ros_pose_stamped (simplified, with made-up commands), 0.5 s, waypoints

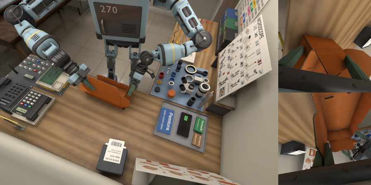R 481 -89 947, 24 66 -71, -94 34 -1, 3. L 436 107 884, 55 -35 -76, 81 -1 59, 108. Base. Camera 907 141 1612, -53 2 -85, -7 100 7
right_pose: {position: {x: 0.4812, y: -0.0894, z: 0.9473}, orientation: {x: -0.533, y: 0.756, z: 0.217, w: 0.313}}
right_gripper: {position: 0.0025}
left_pose: {position: {x: 0.4362, y: 0.1065, z: 0.8838}, orientation: {x: 0.704, y: 0.619, z: 0.097, w: 0.334}}
left_gripper: {position: 0.1083}
base: {forward: 0.0000, left: 0.0000, turn_left: 0.000}

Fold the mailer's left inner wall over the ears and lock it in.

right_pose: {position: {x: 0.4796, y: -0.0884, z: 0.9431}, orientation: {x: -0.534, y: 0.756, z: 0.220, w: 0.309}}
right_gripper: {position: 0.0000}
left_pose: {position: {x: 0.4310, y: 0.0724, z: 0.8769}, orientation: {x: 0.765, y: 0.592, z: 0.058, w: 0.249}}
left_gripper: {position: 0.0872}
base: {forward: 0.0000, left: -0.0001, turn_left: 0.000}
